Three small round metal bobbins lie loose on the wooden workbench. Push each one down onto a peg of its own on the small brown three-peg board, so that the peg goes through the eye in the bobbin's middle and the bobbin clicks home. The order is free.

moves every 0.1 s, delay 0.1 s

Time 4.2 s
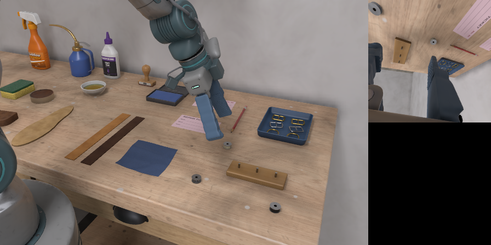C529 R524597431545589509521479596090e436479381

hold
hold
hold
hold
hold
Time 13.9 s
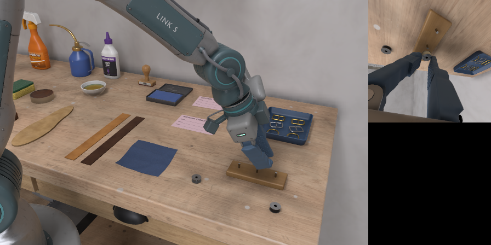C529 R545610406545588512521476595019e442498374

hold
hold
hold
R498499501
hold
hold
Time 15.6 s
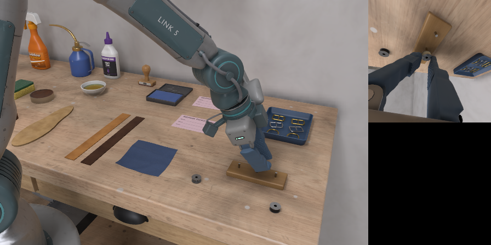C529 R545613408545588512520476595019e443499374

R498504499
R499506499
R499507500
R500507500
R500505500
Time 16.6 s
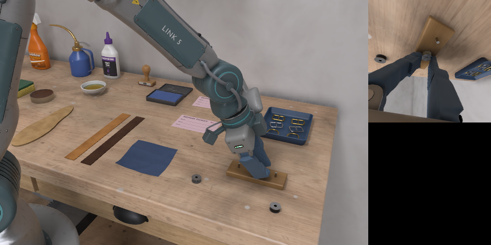C529 R545617408545588512521476595019e447500376

R500505500
R499502500500500500510
R499501499500500500508
hold
hold
hold
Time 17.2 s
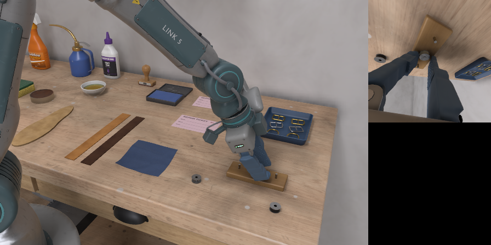C529 R545617408545588512521476595026e446500375

R498501499
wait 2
R498494500
R497486500
R489479500
R478477499499501500500
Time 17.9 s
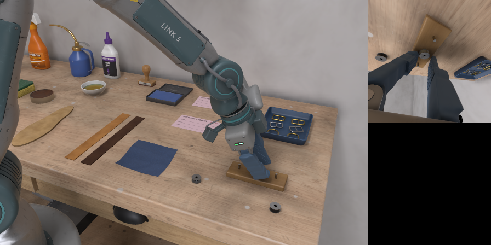C529 R544615408545588512521476595027e444499375

R464484497
R454493496499502501500
R449498496
R449500496499502501500
R453505496
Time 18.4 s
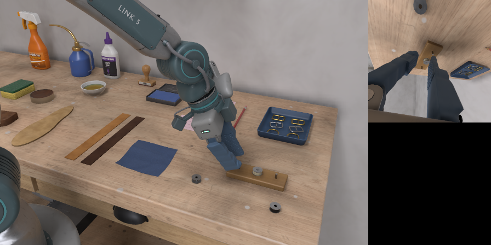C529 R526609406545589510523478595027e426494370

R460510497499501501500
R474513498500501501500
R487513499
R496509500
hold
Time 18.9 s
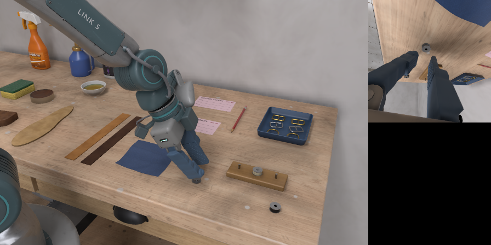C529 R509614404545589508525479594027e417493366

hold
R499499499
hold
hold
R501506500
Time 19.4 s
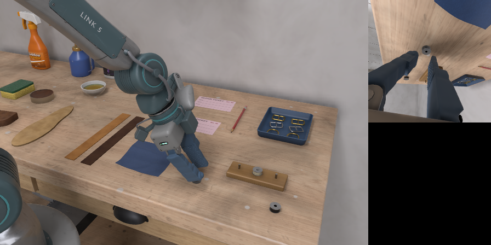C529 R509615404545589508525479594027e418493367

R503513501
R503514501
R500510500
R499504499500500500500
R499501499
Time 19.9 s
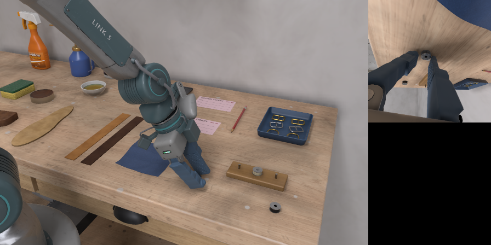C529 R510620404544589508525479594027e423494369

hold
hold
R499499500500500500473
hold
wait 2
R499499499
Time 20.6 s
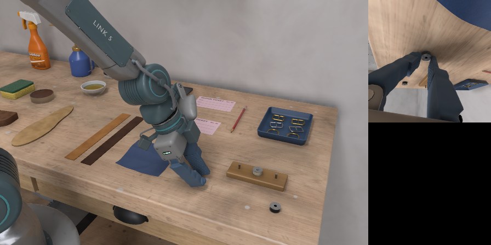C529 R510621404544589508525479594020e423494369

hold
hold
hold
R500490500
R501480500
R509472502
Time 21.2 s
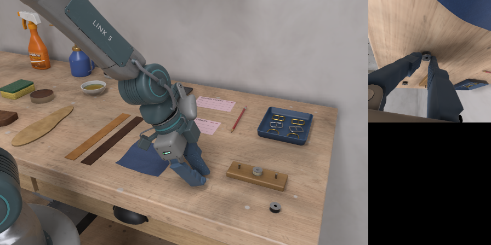C529 R510619404544589508525479594019e422494369

R520471505501500499500
R533481507
R541492509501500499500
R541498509
R535499508501500499500
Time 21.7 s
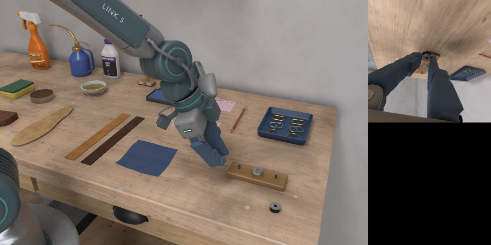C529 R523609408544589509525478594019e426494370

R525499505
R516500503501500499500
R507500501
hold
hold
